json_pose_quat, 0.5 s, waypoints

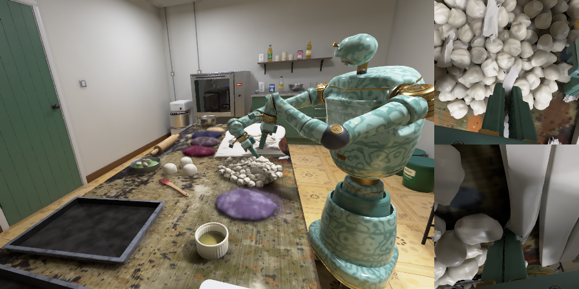R 529 -172 16, -54 18 -82, -32 -95 0, 0. L 560 -43 123, 24 -7 -97, -32 -95 -1, 7. Base. Camera 916 831 445, -16 -94 -31, -98 18 -6
{"right": {"position": [0.529, -0.172, 0.016], "rotation": [0.049, -0.942, 0.157, 0.294], "gripper": 0.000}, "left": {"position": [0.560, -0.043, 0.123], "rotation": [0.017, 0.979, -0.159, 0.126], "gripper": 0.007}, "base": [0.000, 0.000, 0.000]}

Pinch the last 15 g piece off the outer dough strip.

{"right": {"position": [0.529, -0.173, 0.011], "rotation": [0.049, -0.942, 0.158, 0.294]}, "left": {"position": [0.609, -0.034, 0.074], "rotation": [0.017, 0.978, -0.158, 0.132], "gripper": 0.006}, "base": [0.000, 0.000, 0.001]}
